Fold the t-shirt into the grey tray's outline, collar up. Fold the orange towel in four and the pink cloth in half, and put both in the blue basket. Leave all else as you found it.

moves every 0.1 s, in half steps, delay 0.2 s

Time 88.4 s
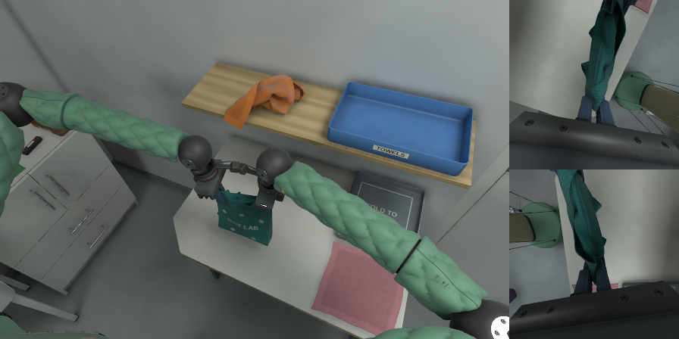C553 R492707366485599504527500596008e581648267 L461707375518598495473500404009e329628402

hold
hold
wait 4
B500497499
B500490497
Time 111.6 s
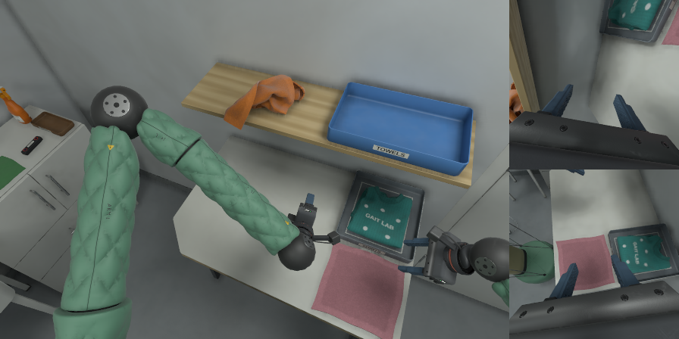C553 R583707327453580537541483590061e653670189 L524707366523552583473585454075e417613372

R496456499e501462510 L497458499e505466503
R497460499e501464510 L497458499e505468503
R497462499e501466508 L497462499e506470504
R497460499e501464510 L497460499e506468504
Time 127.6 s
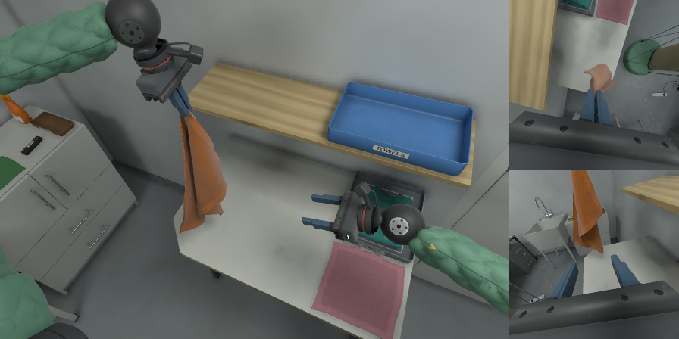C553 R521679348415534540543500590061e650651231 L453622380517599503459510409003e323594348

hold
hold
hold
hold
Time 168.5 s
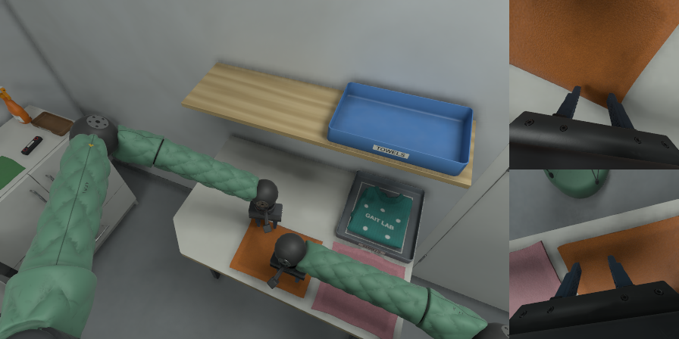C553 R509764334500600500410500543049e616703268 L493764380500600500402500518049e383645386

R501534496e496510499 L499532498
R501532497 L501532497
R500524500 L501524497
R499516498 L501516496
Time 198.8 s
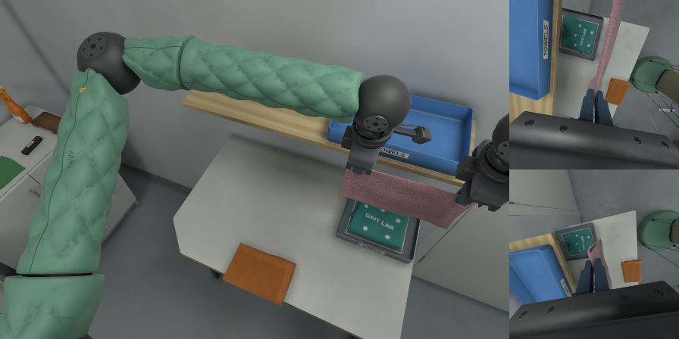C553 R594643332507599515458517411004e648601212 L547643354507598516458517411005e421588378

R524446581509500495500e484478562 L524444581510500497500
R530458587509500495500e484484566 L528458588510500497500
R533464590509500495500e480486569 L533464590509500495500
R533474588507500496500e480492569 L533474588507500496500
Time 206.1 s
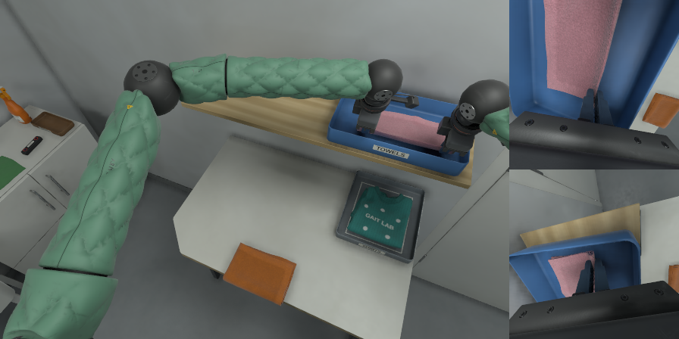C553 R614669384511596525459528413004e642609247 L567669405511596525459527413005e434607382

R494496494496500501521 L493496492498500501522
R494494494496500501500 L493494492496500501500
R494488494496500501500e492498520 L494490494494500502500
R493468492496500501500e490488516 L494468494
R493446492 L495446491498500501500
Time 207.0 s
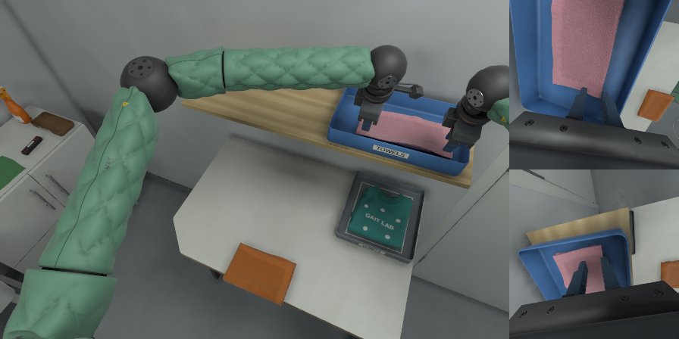C553 R613660381510597521459523412025e641604247 L566660403510597521458523412027e433604381

R489466487 L487468487498500501500
R494488496
L497498499
hold
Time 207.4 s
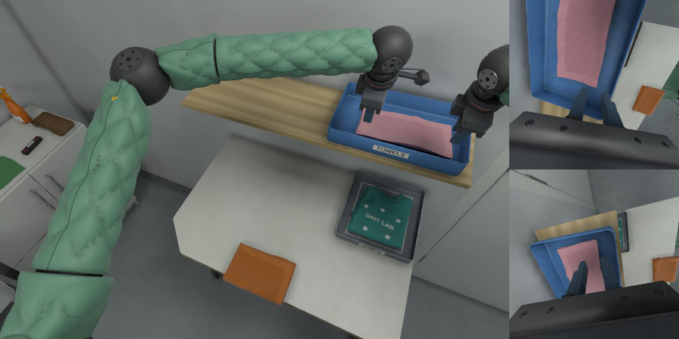C553 R611649378509598519458521411025e641600245 L564649399509598519458521412027e431598380

hold
hold
R494494494
hold
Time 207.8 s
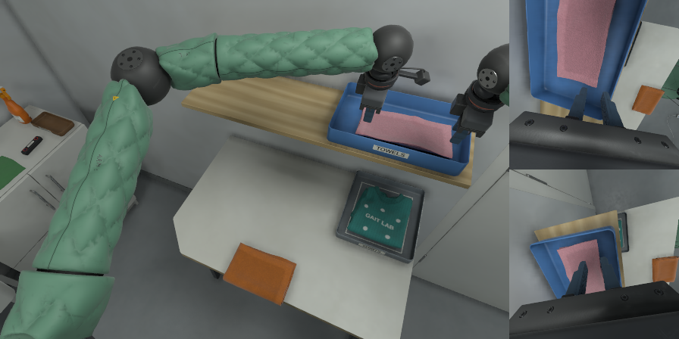C553 R611650378509598518458520411025e641600245 L564649399509598519458521412027e432598380

R495494497 L495496497
hold
hold
hold
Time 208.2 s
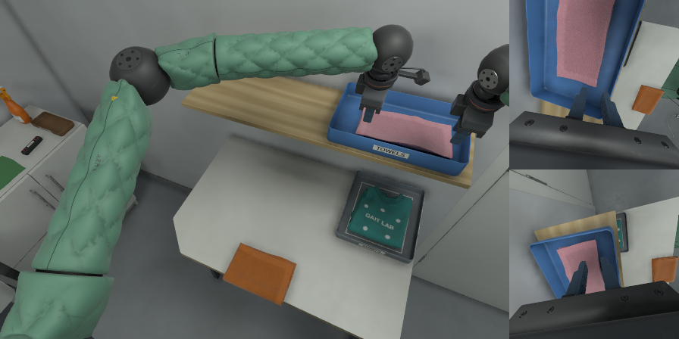C553 R610649377509598519458521411025e641600245 L564649399509598519458521412027e431598380

R483498480 L485498480
R470498459502500499503 L470498459500500500503
R454496437 L454496437502500499500e474500504
R441498420502500499506 L441500422502500499503e461496504
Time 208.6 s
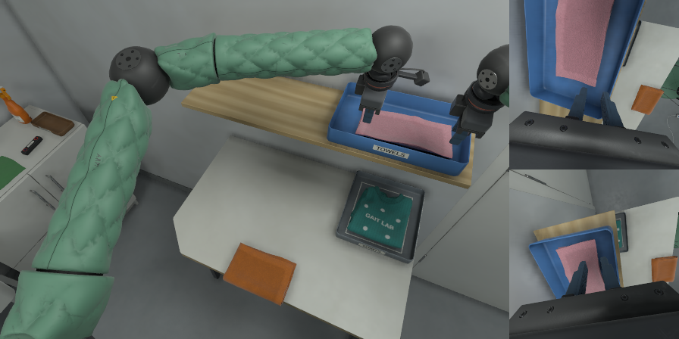C553 R609650376509598518459520411025e641600244 L563649397509598519458521412027e430598380

R434506420502500499500 L434506420502500499500e458502505
R431518428502500499503e508506479 L431518428501500497503e454510506
R432538444502500499500e506512492 L433540442501500497500
R435560456503500501500e505522503 L439560454501500497500
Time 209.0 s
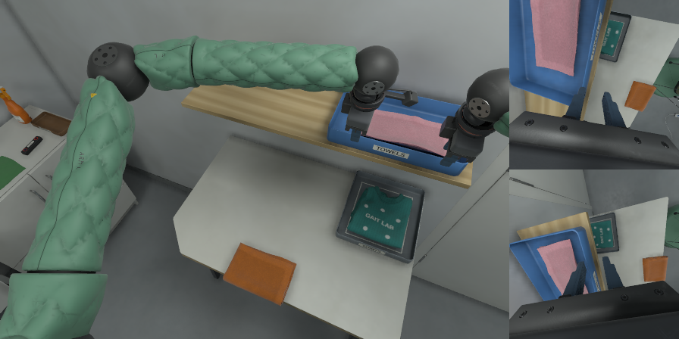C553 R600650363509597520459522412031e644600233 L553650384510597521458523412032e419595381

R443576466503500501500 L447576465501500497500
R447578471504500501505 L450580470501500497505
R447582473 L451580472501500497500
R448580475504498501500e502530525 L452580474501502496500e470548510
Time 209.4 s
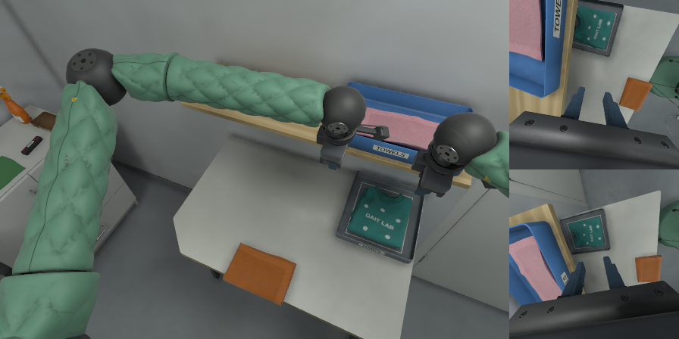C553 R584663350510597523459525412034e646603231 L538663371512597523459526413035e408600383

R447580479505498503500e500530527 L452582475501502496500e470548510
R447582479505500503505e498536534 L452584475503500495505e471552509
R447582479504500501500e497538537 L451582478503500497500e471552509
R444580476504498501503e496540539 L450580476503502497503e471554507
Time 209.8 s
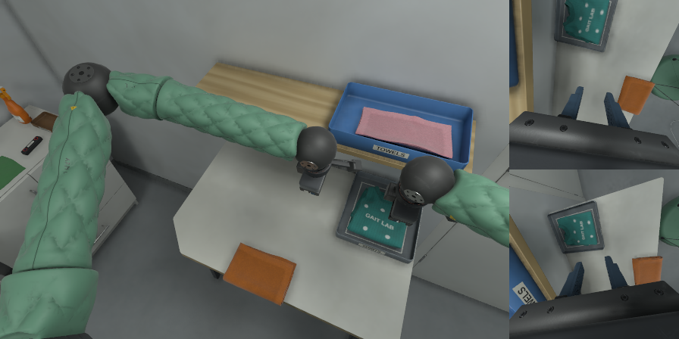C553 R575680346509596526459528413039e647610234 L530679366515596523459528413040e399609385

R441578475506498500500e496540539 L447578473503502495500e468554504
R439574473506500500500e492542547 L444576470503500495500e463552502
R436576472506500500500e487546552 L440578471504500494500e462554500
R437574474508498499505e486550553 L441574473504500494505
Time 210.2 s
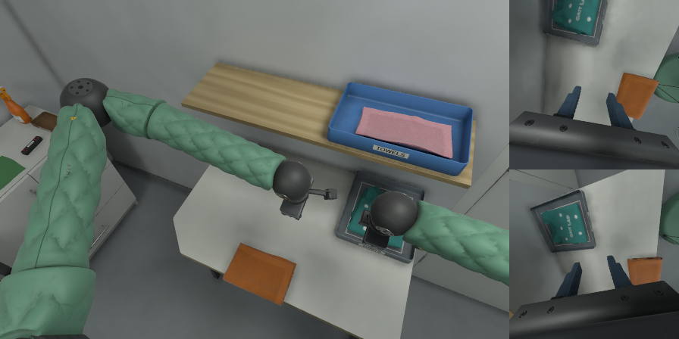C553 R561700340508595530459531414047e646617240 L518700360518595526459531414048e391619386

R436574477508498499500e486552555 L441576473504502494500
R436574477508498499503 L441574475507502496503
R435574475508498499500 L439574473507500496500
R434572473508500498504 L439572473506500494503
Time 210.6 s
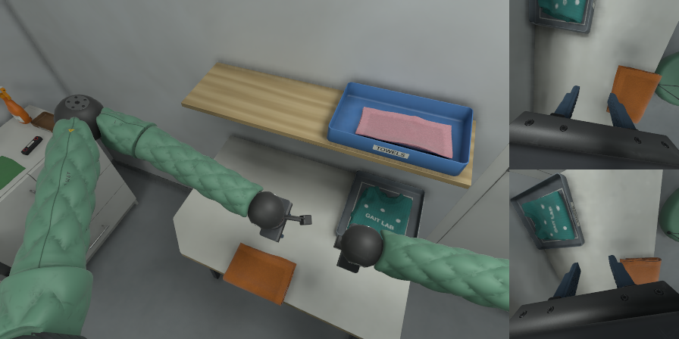C553 R549716335508593535460535415052e644627251 L507715355522593529460535415053e382630385

R431570474510500497500e466568565 L438570472506502494500e470538491
R429568475510498499504e464570564 L436568470508502493504e446556482
R428560471510498499500e461574561 L431560470508500493500e433568473
R424556468511500496504e453578563 L428558466509500495505
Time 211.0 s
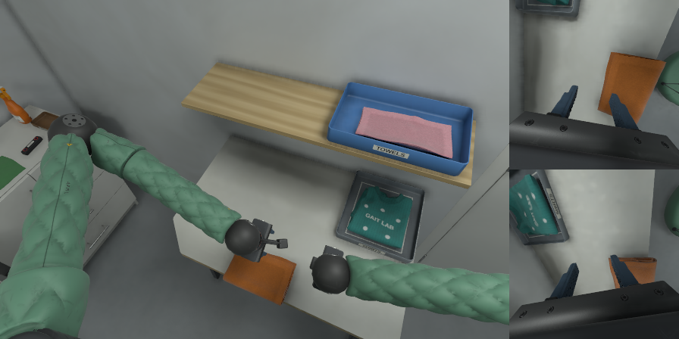C553 R535732330509591541461541418059e638642264 L493732350526591533461541418059e372641383

R423552468511500496500 L428552466511502494500
R423550468513498496504 L426550465510502493504
R422552466515498495500 L426552465512500492500
R431552468515500495503e430574556 L435552466515500493503
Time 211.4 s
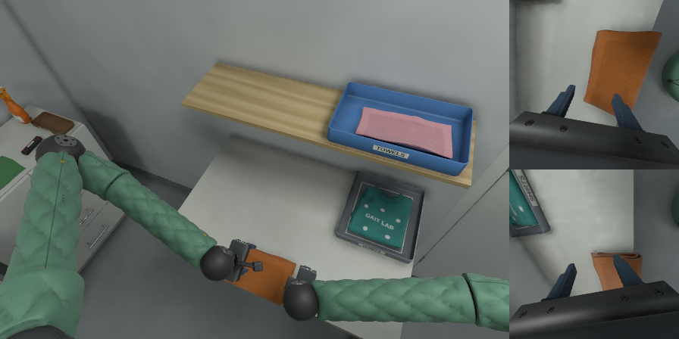C553 R517747323511587549463549421067e628660279 L476748342531586540463550422068e357655377

R453542477513500494500e427514574 L457542476515500493500
R472532486511500494500e417446600 L476532485511500494500
R482528489509500495500e399408617 L486528488510500497500
R486528488509500495500e379408615 L486528488511500496500
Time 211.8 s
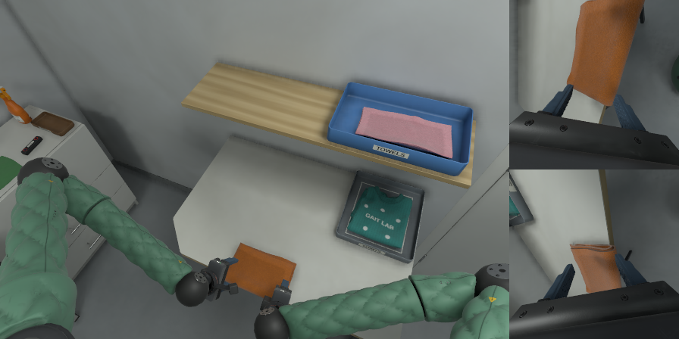C553 R502758317514581557465558427074e611673293 L463758336536581547466558426075e343666368

R486526488511500494500e374428597 L486526488511500494500e486532483
R486526488511500494500e375450580 L486526488511500494500e474540473
R491520490507500496500e410470552 L490520489510500497500e477534476
Re466486517
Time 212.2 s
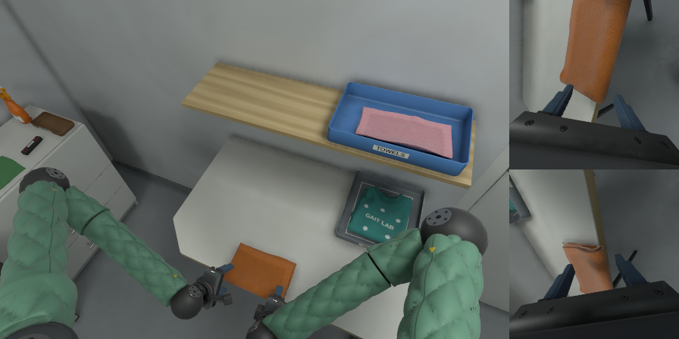C553 R498766315517574565468566432074e586657317 L459766334539574554468566432075e341673365

hold
R503498497500500500500
hold
hold
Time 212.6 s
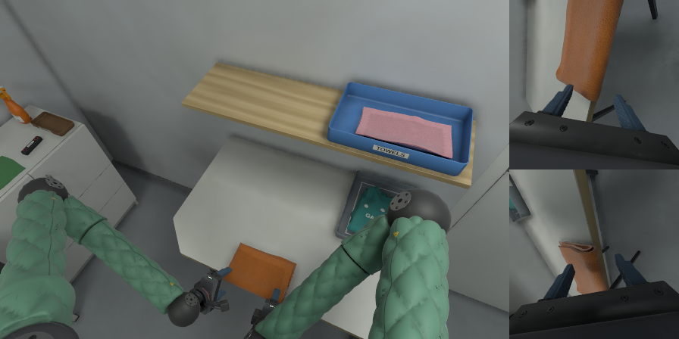C553 R496768314518572567469569435074e574653324 L457768333540572557469569435075e339678362

hold
R501498497 L499498498
R504500499 L504500501
hold
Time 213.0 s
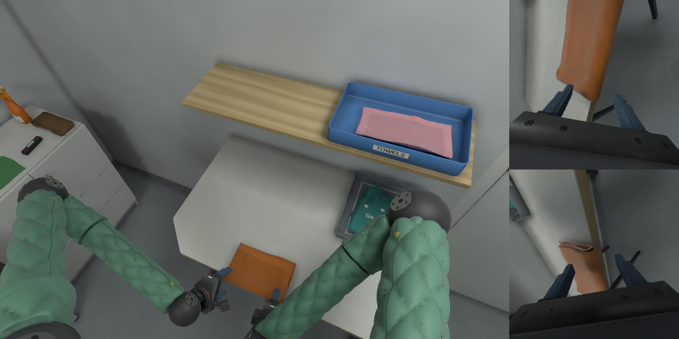C553 R496768315518572567469569435074e574653324 L457768333540572557469569435075e339678362

hold
R501498497
hold
R502500499500500500507 L500500500500500500507
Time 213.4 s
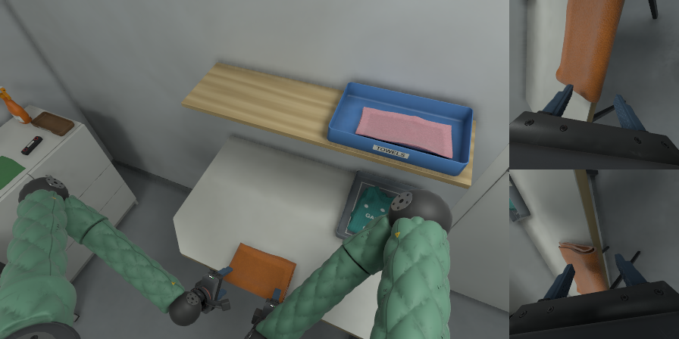C553 R497769315518572567469569435074e574653324 L458769333540572557469569435075e339678362

R505508509e495490504 L505508509e488508489
R510516518e490482507 L512514517e484516484
R512514525e493480504 L512514524
R516506529e506476500 L515508527
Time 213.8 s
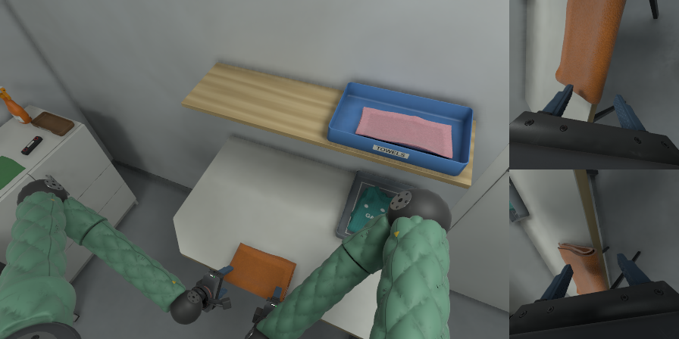C553 R497770316518572567469569434081e574653324 L458770334540572557469569435075e338679361

R517502528e511480496 L517502526
R516500522500500500485e510482497 L514498523502500499484
R506496506 L504496507
R498494492500500500469 L498494492500500500469
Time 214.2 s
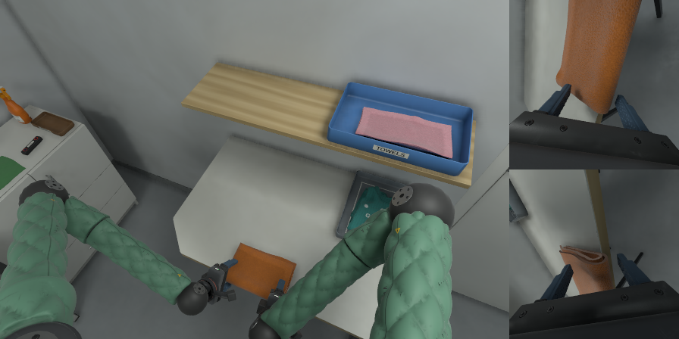C553 R501772323518572567469569435081e574649325 L461772341540572557469569435082e339680361

R493494485 L494494487
R493494485502500499485 L495494485500500500490
R496494487 L498494486500500500490
R496496489500500500490 L496496489500500500490
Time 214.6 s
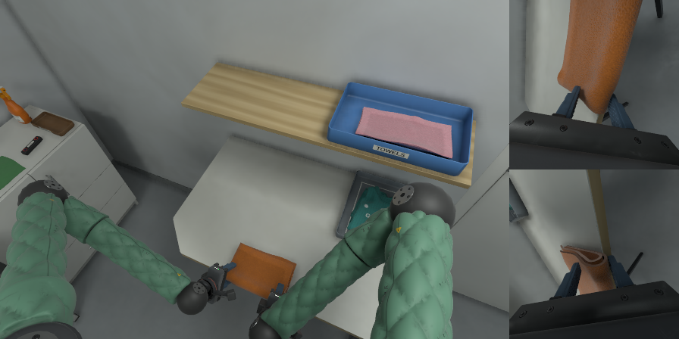C553 R500772322518572567470569434041e574648325 L461772340540571557470569435041e338680361

R497498490 L497496490500500500490
R499498492501500502490 L498498492500500500490
R500498494501500502490 L500498494500500500490
R501498496500500500491 L500498494500500500490
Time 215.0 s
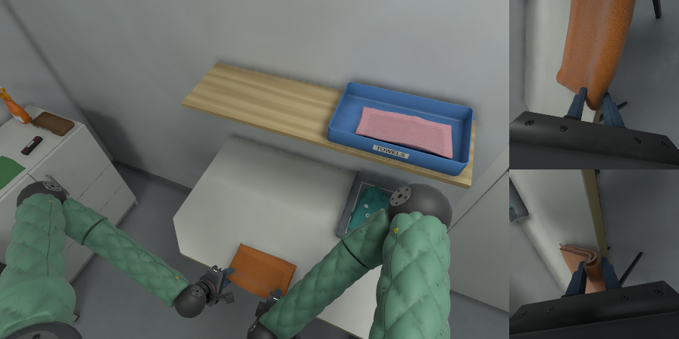C553 R499771320518572567470569435019e573649325 L460771338541572557470569435030e337680360

R499498496500500500491 L501498496500500500490
R499498498500500500493 L499498498502500499490
R501500497500500500493 L499498498503500501490
R501500497500500500494 L501498497501500502490
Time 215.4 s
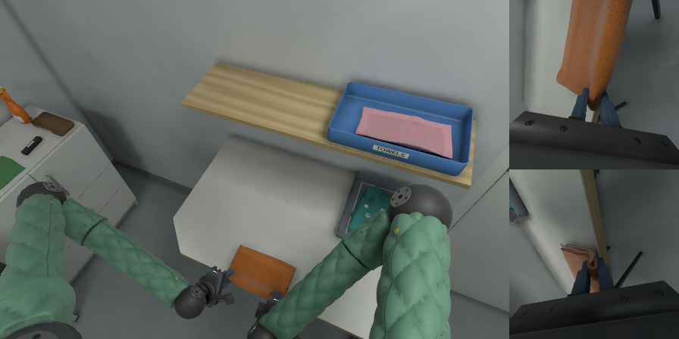C553 R499771320518571568469569435012e573650325 L460771338541571557470569435021e337681360

R501500497500500500494 L501496497500500500492
R501500497498500501494 L501498497500500500492
L501498497498500501493
L501498497498500501492
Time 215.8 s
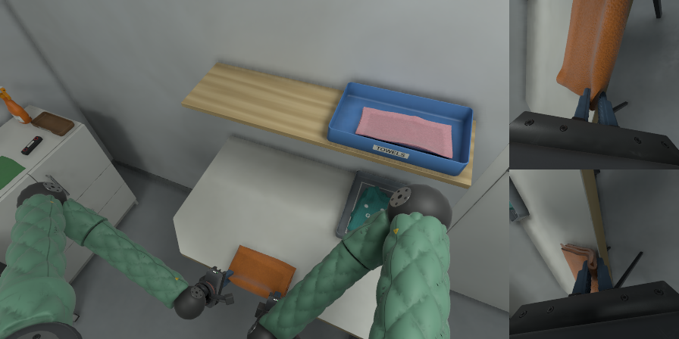C553 R499771320518571568470570435011e573650325 L460771338541571558470570435015e337681360

L499498498500500500493
L499500498500500500494
L499500498500500500495
L499500498501500502495
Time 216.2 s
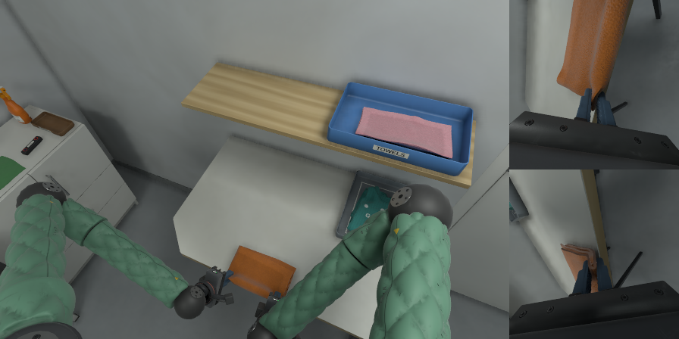C553 R499771320518572567470569435011e573650325 L460771338541571557470570435011e337681360

L499500498499500503495
hold
hold
R502490499492500502500 L500492500493500504500
R503480501485502507500 L503480503485500507500
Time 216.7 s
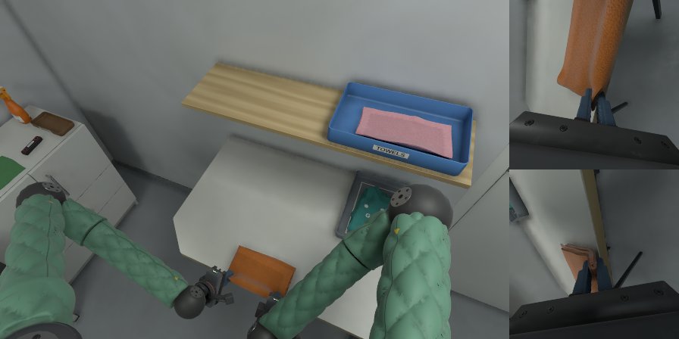C553 R499771320518572567469569435011e573650325 L460771338541571557469570435010e337681360

R507466508476502512500e575456465 L505466509476500512500e504446520
R511454513471500514500e615464440 L509454514469500516500e507428527
R514448518468498517500e623472425 L512448519468500517500e506424525
R516448522468500517500e612476424 L513448521468498517500
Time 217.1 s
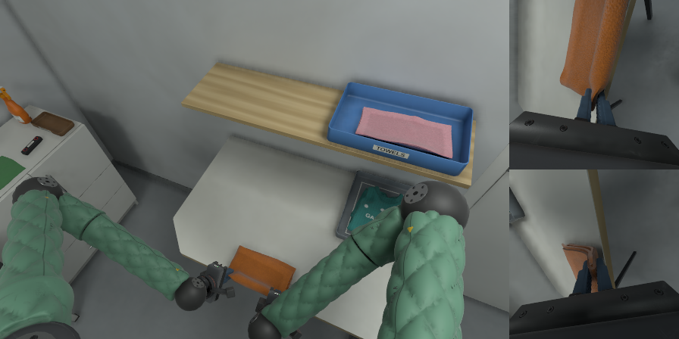C553 R499767321516579559466561428011e581644321 L460767339537578549466561428010e337675362

R516446529468500517500e599484424 L515446527468500517500
R519446534469500516500 L519444532467500515500
R524436536471500516500e545428456 L522436537469500514500
R526422540473500513500e536412461 L525424538473500513500
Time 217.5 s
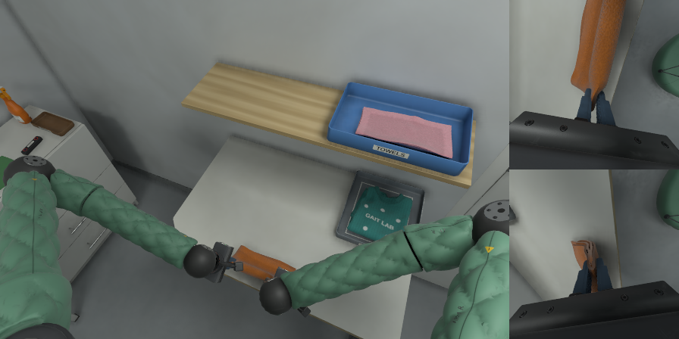C553 R502758325506591541461540417011e606638305 L463758344528591531461540417010e339658367

R530414534480500509500e529416461 L529416533480500511500
R536406526485500507500e530420455 L535410524485500507500
R539404517491500505500e530424450 L539404517491500505500
R544404511493500504500e531432446 L541404510493500504500
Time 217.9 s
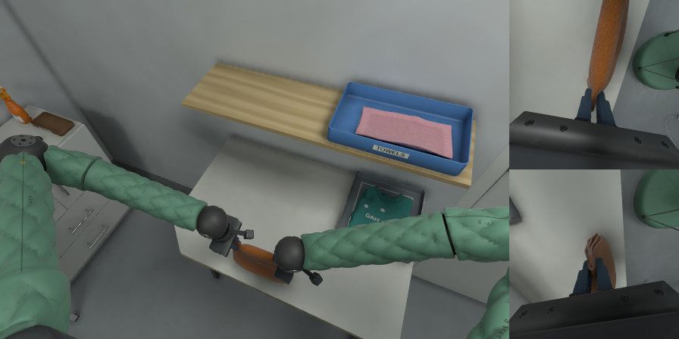C553 R508741335496598520458516411010e614621296 L469741353518598510458517411010e343644371

R544408507494500502500e529444447 L542408507495500504500
R544410507494500502500e527452447 L544408507495500504500
R546406506494500502500e526456443 L544406507495500504500
R545408504e527462441 L545408504494500502500
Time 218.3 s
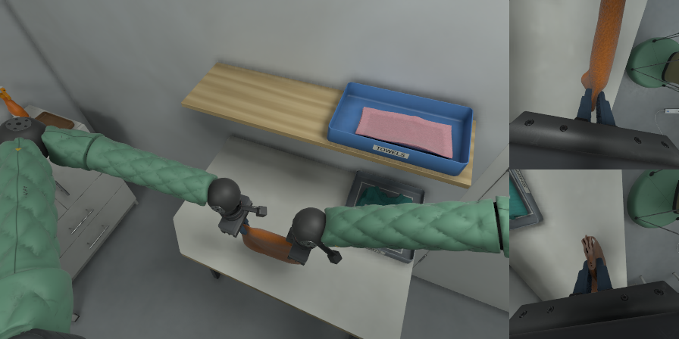C553 R517720338493599514457510410010e621605283 L478720356516599504458511410010e350633375

R546408506496500501500e524470444 L545408504494500502500
R548410506494500502500e523474446 L544410507
R546410506494500502500e521478449 L546410506497500503500
R546410506494500502500e517482455 L546408506495500504500
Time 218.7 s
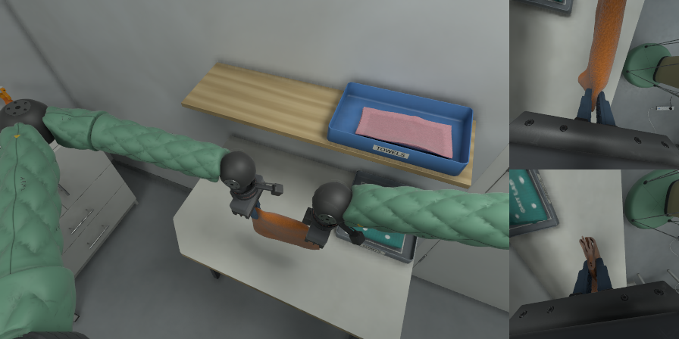C553 R526703340492599512458507410010e627594269 L487702358514599501458507410010e358622378

R547408508494500502500e514482458 L544408507494500502500
R544408507494500502500e512484460 L544408507494500502500
R544406507e511486463 L544406507
R546408506496500501500e509486468 L546408506497500503500
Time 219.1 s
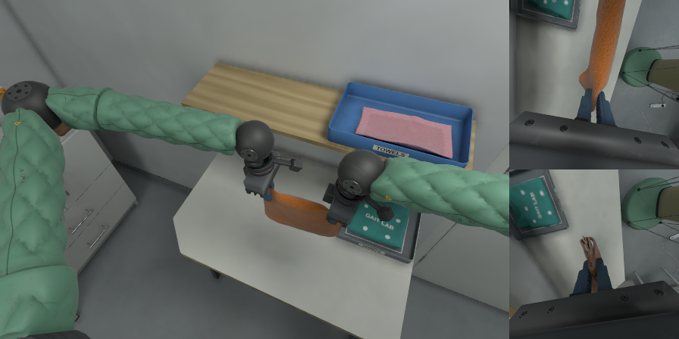C553 R536683342490599508457503410010e632588256 L497682360512599498457503410010e367612379

R548412506494500502500e506488473 L546410506495500504500
R551412509494500502500e503492478 L549412509494500502500
R553414514494500502500e501492485 L551414515494500502500
R554418518494500502500e498492494 L552418519494500502500
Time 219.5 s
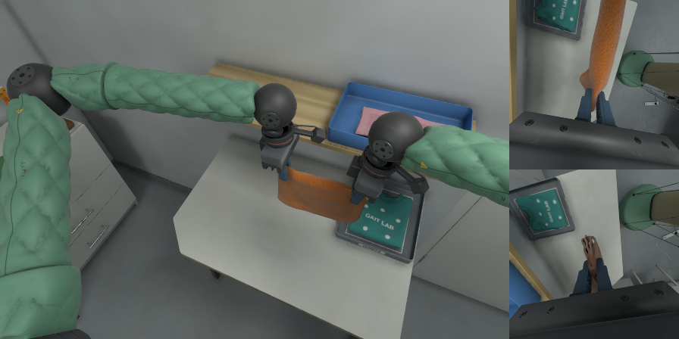C553 R547662344488599505458500409010e634584246 L507662362511599495457500410010e378602380

R559422525494500502500 L559420525494500502500
R560428531492500502500 L560430531495500504500
R563436539492500502500 L561436539493500504500
R565440546492500502500e486494534 L563440547492500502500e587486501
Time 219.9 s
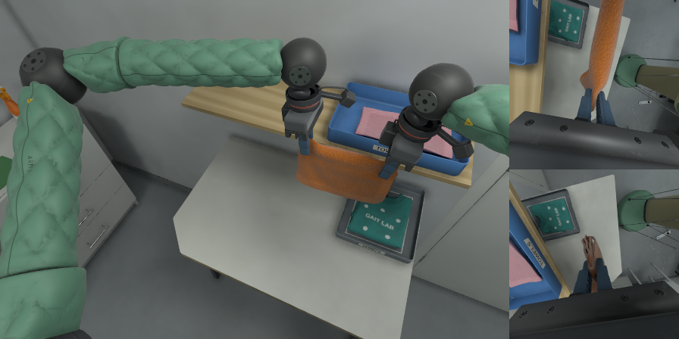C553 R559644348486599501458495410010e635581241 L520644366510599491457495410010e390594380

R563450551492500502500e481494544 L561450552492500502500e586490500
R563456558492500502500e475496554 L561458558493500504500e592498500
R561474564490500503500e469496567 L561474564493500504500e599510500
R563490570490500503500e468504577 L561490571491500505500e601520499
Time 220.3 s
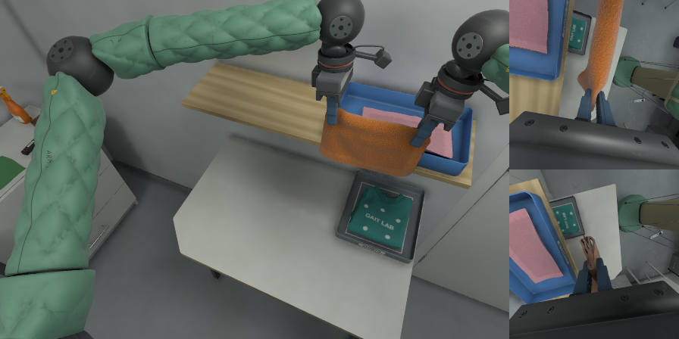C553 R574631358484599496458489410010e633579244 L535630376507599485457489410010e407590379

R559508573490500501500e469520586 L557510574490500503500e601530501
R552526569490500503500e470532590 L551528574490498503500e597540500
R535542558492500502500 L535544562493498504500
R522552543492500502500 L521554546495500504500
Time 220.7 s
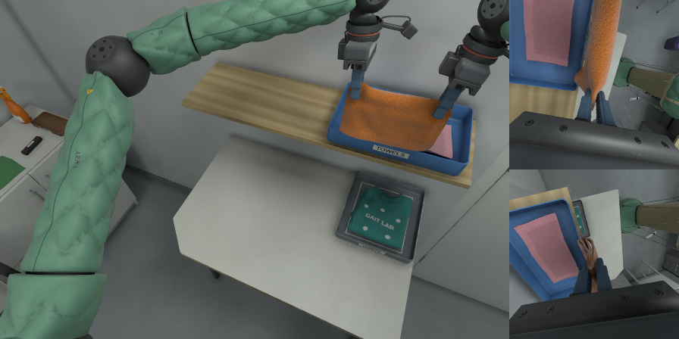C553 R590627375480597488458480411010e627579257 L551627393503597477458481412010e426592379

R508548525494500502500 L509550527497500503500
R501534508 L499538511496500501500
R496516499 L494520500
R495500497
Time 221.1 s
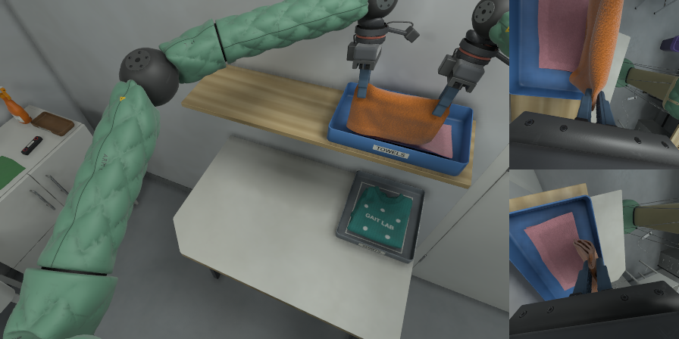C553 R597638386478596482459474412010e625586267 L558638404501596472459475412010e436599380

hold
L498498501
hold
hold
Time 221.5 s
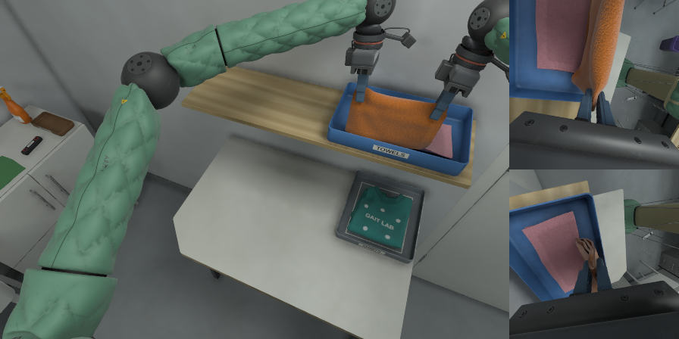C553 R597641386478596483459475412010e625587268 L557640404501596472459475413010e436601380

L496498499
hold
hold
hold
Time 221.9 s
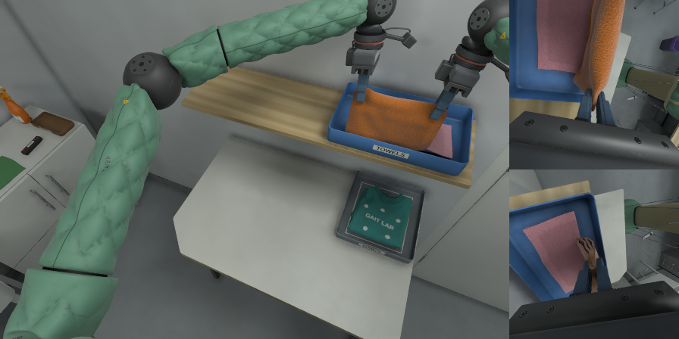C553 R597641386478596482459474412010e625587268 L558641404500596472459474413010e436601380

hold
hold
R496500493501500497500 L494500494504500499500e516500497
R492500488507500496500 L490500489508500498500e504500499
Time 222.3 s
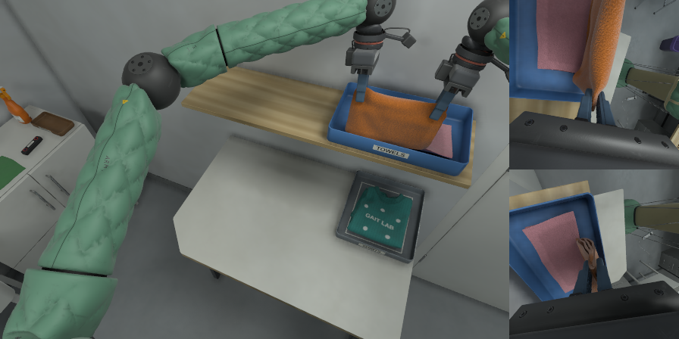C553 R597641386478596483459475412010e625587268 L558640404501596472459475413010e436601380

R490500482513500494500 L488500483513500494500e495506504
R490504482515500493500 L488504483517500493500e489506504
R492508488517500493500 L490508489517500493500e490504503
R497512497518500492500 L495512497516500491500
